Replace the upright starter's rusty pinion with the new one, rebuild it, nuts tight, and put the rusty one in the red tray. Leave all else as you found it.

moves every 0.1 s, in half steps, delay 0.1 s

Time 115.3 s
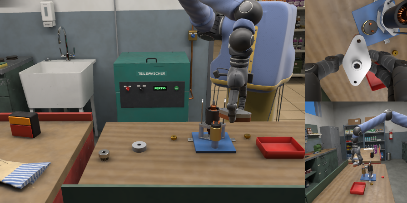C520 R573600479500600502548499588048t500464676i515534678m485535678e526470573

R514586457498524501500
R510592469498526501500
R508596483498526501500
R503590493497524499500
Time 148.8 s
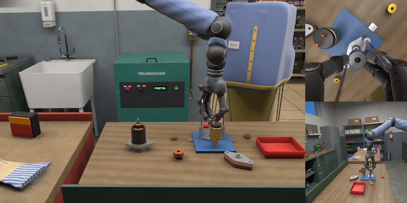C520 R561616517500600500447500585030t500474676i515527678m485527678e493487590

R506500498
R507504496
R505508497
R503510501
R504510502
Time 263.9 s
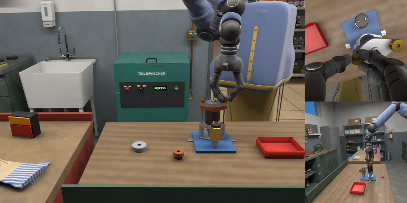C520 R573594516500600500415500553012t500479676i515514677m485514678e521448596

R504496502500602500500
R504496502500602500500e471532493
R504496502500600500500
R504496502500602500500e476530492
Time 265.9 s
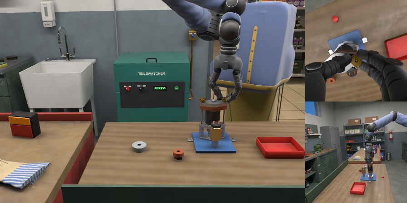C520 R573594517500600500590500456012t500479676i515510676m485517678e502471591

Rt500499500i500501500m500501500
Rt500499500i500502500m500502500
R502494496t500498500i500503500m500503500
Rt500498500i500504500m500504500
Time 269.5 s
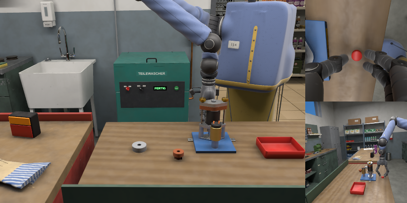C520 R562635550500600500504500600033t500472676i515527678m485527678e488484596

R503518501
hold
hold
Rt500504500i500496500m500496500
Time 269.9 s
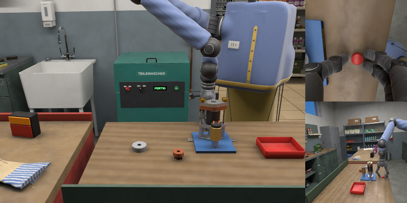C520 R562639550500600500504500600033t500472676i515527678m485527678e488488594

R503498501500498500500t500505500i500495500m500495500
Ri500495500m500495500
Rt500505500i500495500m500495500
Rt500505500i500495500m500495500
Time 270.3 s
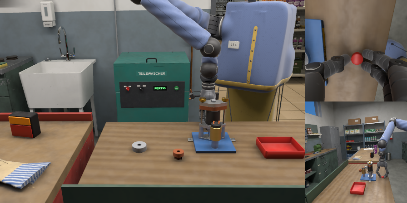C520 R562639550500600500504500600023t500476676i515522678m485522678e488488594

Ri500495500m500495500
Rt500499500i500499500m500495500
Rt500506498i500496498m500495498
Rt500513495i500491496m500491496
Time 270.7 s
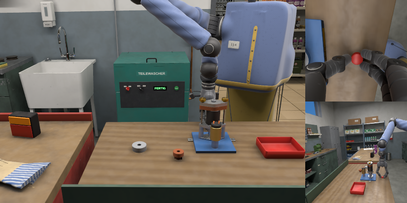C520 R562639550500600500504500600019t500478677i515519678m485519679e488488594

Rt500519492i500487495m500488495
Ri500488496
R503496501t500517493
R503488501
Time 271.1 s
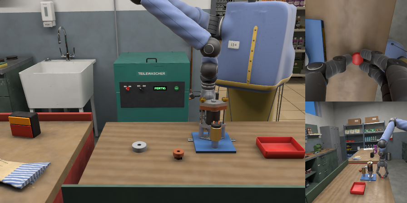C520 R562639550500600500504500600015t500481676i515518677m485518678e488488594

R503478501498502501500i500487496
R503462501e501472519
R503448501e502462525
R503426501e502450535
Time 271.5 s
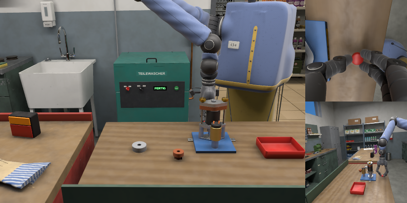C520 R562634549500600499505501600015t500481676i515518678m485518678e488484596

R503410501e500442543
R503398498e504436548
R502396496e507436550
R502394489e511438548
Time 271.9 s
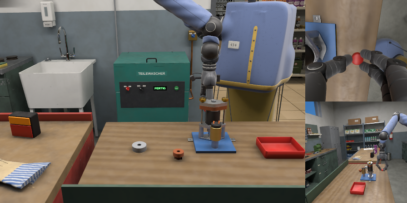C520 R562615549500600499505501600015t500481676i515518678m485518678e489472605

R502396482e515444543
R503396469e519448535
R501402458e523454523
R501418444e527466504
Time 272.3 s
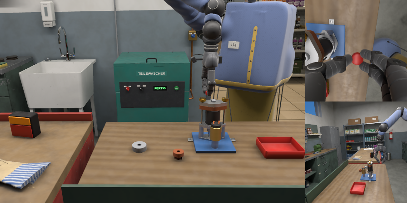C520 R562596546500600499505501600015t500481676i515518678m485518678e493459614

R501438430e529478485
R502468417e531496464
R501492412e531508450
R501516422e524520446
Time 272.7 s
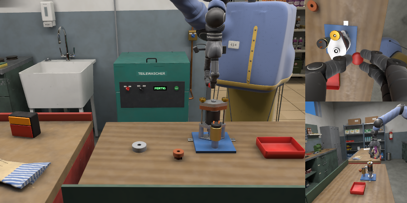C520 R562583529500600500505500600015t500481676i515518678m485518678e499453612

R501526437e517524450
R501530458
R500524476
R502512489
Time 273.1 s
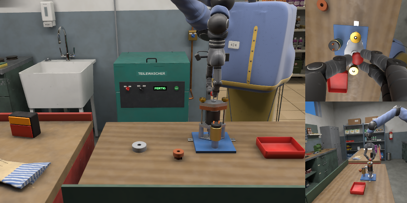C520 R562589517500600500505500600015t500481676i515518678m485518678e504457602

hold
hold
R504498502500500500500
R503500501
R502504499
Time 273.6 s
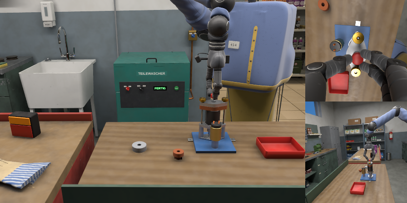C520 R562590516500600500505500600015t500481676i515518678m485518678e504458600

R502508499
R503510501
R503510501
R503510501
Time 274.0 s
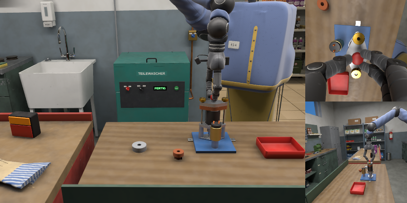C520 R561592516500600500505500600015t500481676i515518678m485518678e504460599

R503510501
R504506502
R503502501
hold
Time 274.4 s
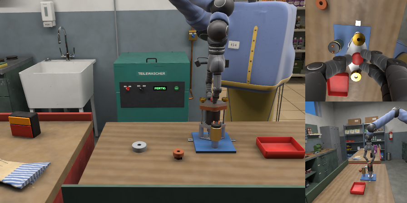C520 R561594516500600500505500600015t500481676i515518678m485518678e503461598

R503498501
Rt500512496i500490497m500491497
Rt500504499i500497499m500497499
R503496501t500499500i500501500m500501500
R503494501t500498500i500502500m500502500
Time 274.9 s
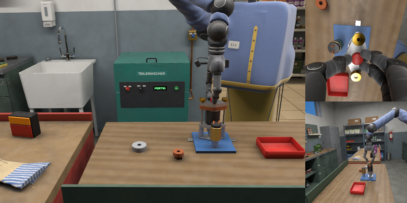C520 R561594516500600500505500600016t500480676i515518678m485518678e503461598

Rt500497500i500503500m500503500
R503494501t500496500i500504500m500504500
R503492501t500495500i500506500m500506500
R503480501t500497500i500504500m500504500
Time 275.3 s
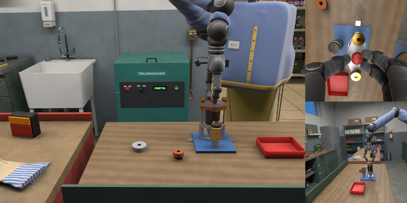C520 R561593516500600500505500600022t500476676i515521678m485521678e503461599

R504472502
R504476502
hold
hold
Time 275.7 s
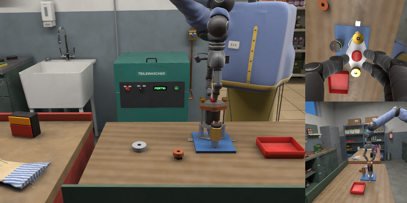C520 R561589516500600500505500600029t500473676i515525678m485525678e504459600

hold
hold
R506496501t500504500i500495500m500496500
R507496503500498500500t500505500m500495500
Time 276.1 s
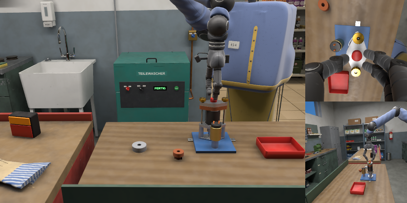C520 R561589516500600500505500600029t500473676i515525678m485525678e504459600

Ri500495500m500495500
Rt500505500i500495500m500495500
Rt500505500i500495500m500495500
R503500501t500505500i500495500m500495500
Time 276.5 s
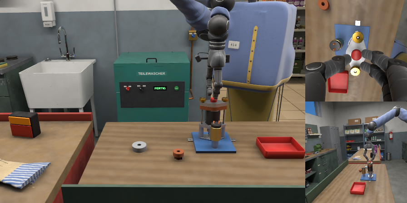C520 R562589516500600500504500600019t500479676i515520678m485520678e504459600

Rt500505500i500494500m500495500
R503500501t500505500i500494500m500495500
R503502501t500505500i500494500m500495500
R503506501t500505500i500494500m500495500
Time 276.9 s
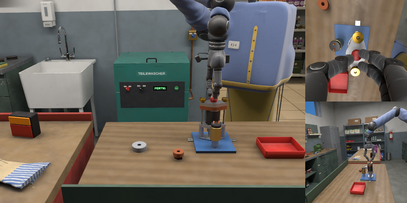C520 R562589516500600500504500600006t500485676i515513678m485514678e504459600

R503508501t500505500i500495500m500495500e501504494
R503508501t500503499i500496499m500497499
R504514499t500505498i500494498m500495498
R504518499t500504498i500495498m500496498
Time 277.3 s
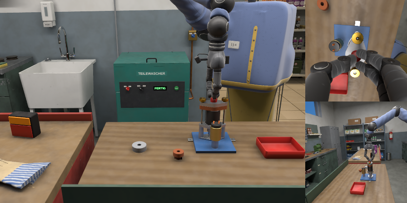C520 R561590517500600500504500600000t500490677i515509678m485510678e504459600

R503522498
R503524498
R505526497
R503528498
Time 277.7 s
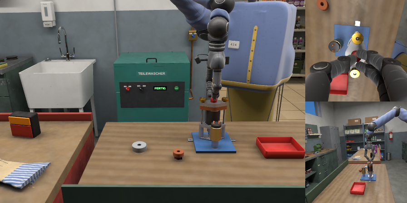C520 R561591517500600500504500600000t500490676i515510678m485510678e504459599

hold
R504528499
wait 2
R504516499
R506504501
R506498501
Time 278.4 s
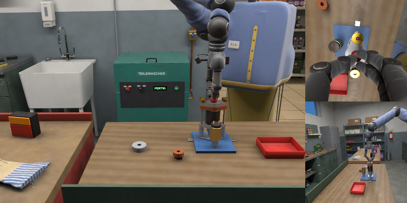C520 R561591517500600500504500600000t500490676i515510678m485510678e504459599

R506492501
R506490501
R504490502t500502499
Rt500503499i500497499m500498499
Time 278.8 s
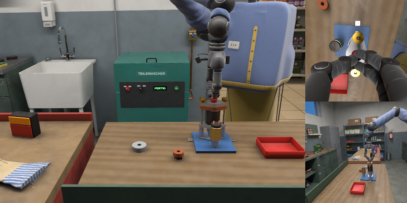C520 R562590516500600500504500600000t500492675i515507677m485507677e504459600

Rt500504498i500496498m500497499
R503498501t500505498m500496499
Rt500505498i500495498
hold
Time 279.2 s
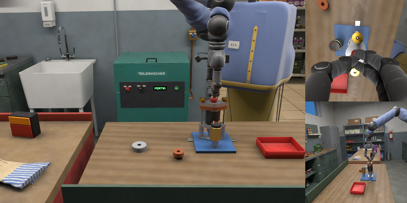C520 R562589517500600500504500600000t500493675i515506677m485506677e504459600

Rt500499500i500502500m500502500
Rt500487501i500513501m500513501
Rt500480502i500520501m500519501
Rt500481501i500518501m500518501
hold
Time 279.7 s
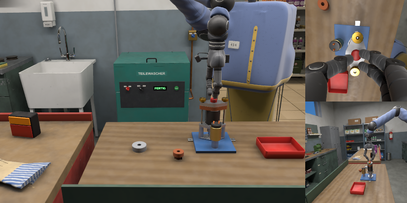C520 R562589517500600500504500600010t500483676i515515678m485516678e504459600

Rt500496500
hold
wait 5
R504500499
R504504499
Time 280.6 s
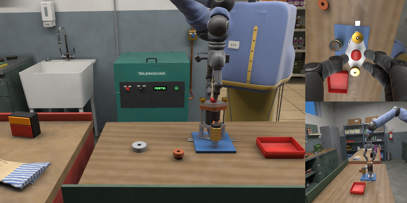C520 R562589517500600500504500600032t500472677i515526678m485527678e504459600

R503508501
R503512501
R503512501
R504512502
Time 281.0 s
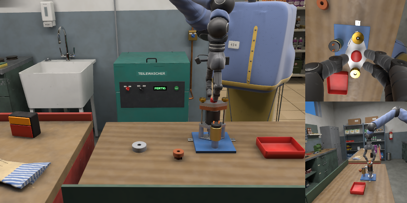C520 R562592516500600500504500600032t500472677i515526678m485527678e503460599

R504510502
R503508501
hold
R503500501
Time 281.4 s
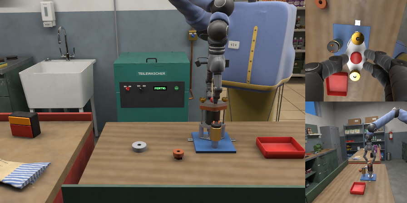C520 R562594516500600500504500600032t500472677i515526678m485527678e503461598

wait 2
Rt500505500i500495500m500495500
hold
Rt500505500i500495500m500495500
Rt500505500i500495500m500495500
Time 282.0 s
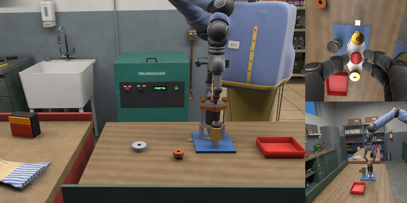C520 R562594517500600500504500600025t500475677i515523678m485524678e503461598

Rt500499500i500495500m500495500
Rt500499500i500495500m500495500
Ri500495500m500495500
Ri500500499m500495500
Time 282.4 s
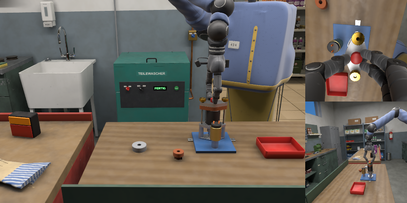C520 R562594516500600500504500600020t500476677i515518678m485518678e503461598

Ri500501500m500495500
Rt500504499i500496499m500498499
Rt500509497i500492498m500495497
R503496501t500510497i500491498m500494497e504496499
R503494501t500511496i500491497m500493497e504496499
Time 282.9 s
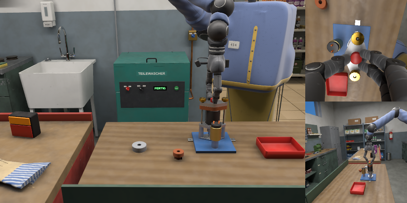C520 R562594517500600500504500600016t500477677i515517678m485515678e503461598

hold
Rt500511496i500490496m500492497
Rt500512496i500489496m500491497
Rt500514495i500488495m500490496
Rt500510496i500491496m500493497
R503494501t500503499i500497499m500498499
Rt500499500i500501500m500501500
R503494501t500498500i500502500m500502500
Rt500497500i500503500m500503500
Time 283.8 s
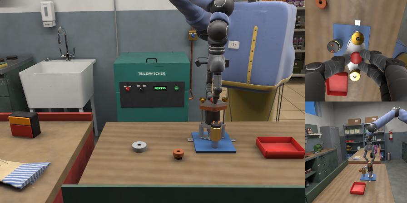C520 R562594517500600500504500600016t500477676i515517678m485515678e503460599

Rt500496500i500504500m500504500
Rt500495500i500509500m500510500
Rt500498500i500507500
hold
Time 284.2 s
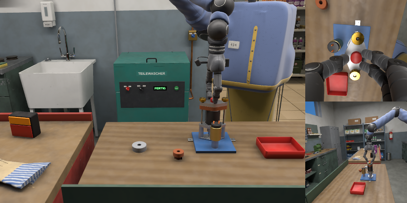C520 R562593517500600500504500600026t500472677i515522679m485520678e504460599

R503488501t500495500i500507499m500508500
R503472501t500488500i500512499m500513500
R499460498500494500500t500489500i500511500
R492460491500486500500
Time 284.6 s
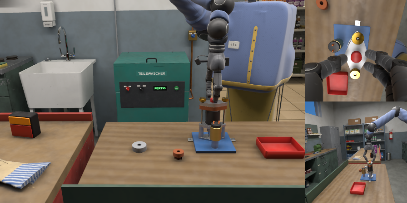C520 R562591516500600500504500600041t500467677i515531678m485531678e504459600

R476470475500480500500
R458480459500478500500
R440492444501476502500e513500487
R430504436501476502500e514508478
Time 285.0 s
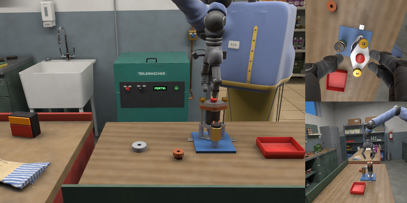C520 R556585512500600500491500600055t500460677i515538678m485538678e505456601

R428518433498476501500e510518472
R428530435498476501500
R430542439498476501500
R435556443498476501500e484566455
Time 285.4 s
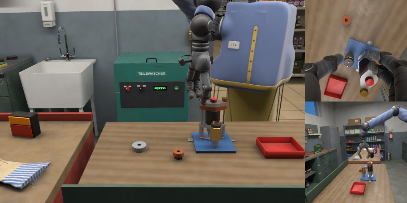C520 R541588498501600501474499596056t500460677i515538678m485539678e508459596

R444566449498476501500e477578455
R450578454497476502500e471590457
R460586462497476502500e478586460
R469592472498476501500e477590462
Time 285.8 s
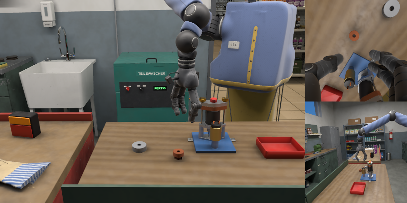C520 R528602486501600501457500590056t500460677i515538678m485539678e504473587

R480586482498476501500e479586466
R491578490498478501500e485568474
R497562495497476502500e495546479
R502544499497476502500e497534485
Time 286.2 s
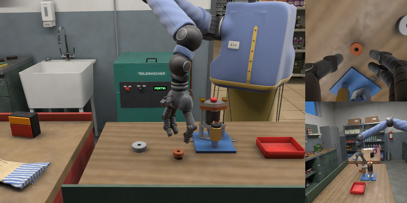C520 R523618482501600501444500583056t500460677i515538678m485539678e501488581

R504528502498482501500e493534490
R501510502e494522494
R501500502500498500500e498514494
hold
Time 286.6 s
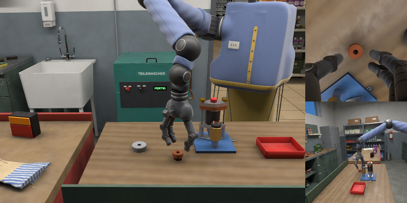C520 R522627481500600500432500574056t500460677i515538678m485539678e500493580

hold
R497500485
R490500471
R484502455
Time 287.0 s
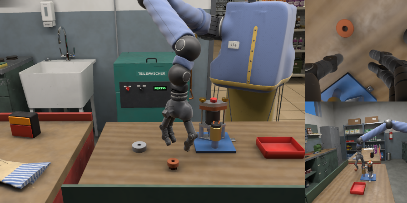C520 R522627480500600500432500573056t500460677i515538678m485539678e500494579

R483504449e526536463
R485506452e518550466
R485510464e513548472
R494516480
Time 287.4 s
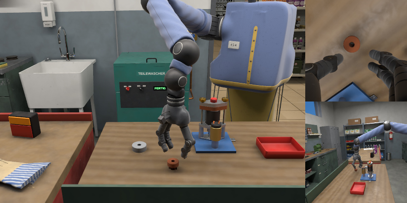C520 R518629470501600501432500573056t500460677i515538678m485539678e504500573

R498520494
R502524499
R502522499
R503514501
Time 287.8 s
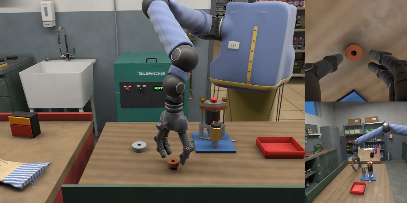C520 R517633468501600500432500573056t500460677i515538678m485539678e505504571

hold
hold
hold
R503484501
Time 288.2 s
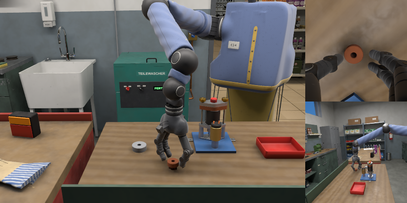C520 R517635468500600500432500573056t500460677i515538678m485539678e505506570

R503470501
R502456499
R501454497
R499462491
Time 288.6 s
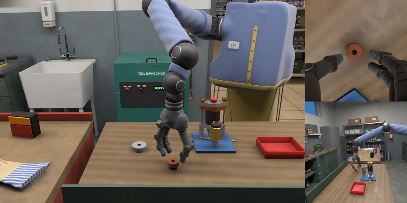C520 R517629467500600500432500573056t500460677i515538678m485539678e505503571

R498480487
R498498487
R499508488
R501508494
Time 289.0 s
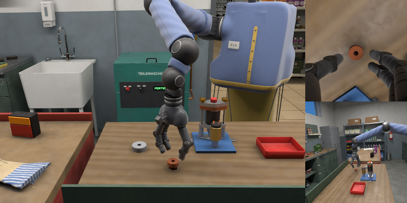C520 R516626465501600500432500574056t500460677i515538678m485539678e507501570

hold
hold
hold
R504514502
